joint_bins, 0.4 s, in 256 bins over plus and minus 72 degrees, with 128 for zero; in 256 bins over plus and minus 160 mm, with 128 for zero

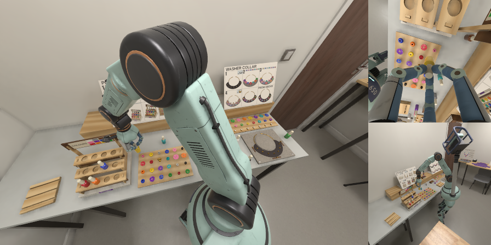R joints -15 22 109 -3 43 60, 448 117 998, 2 0 -100, 72 -69 1, 11, tips 0 -15 145, 11 7 145, -12 7 145. Torso joints 307. Base. Head -43 49. Camera 27 157 1557, 48 -45 -75, -68 -73 0

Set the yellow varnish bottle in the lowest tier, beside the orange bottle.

106 135 115 125 134 151 0 128 128 128 128 128 128 128 128 128 128 128 128 128 128 128
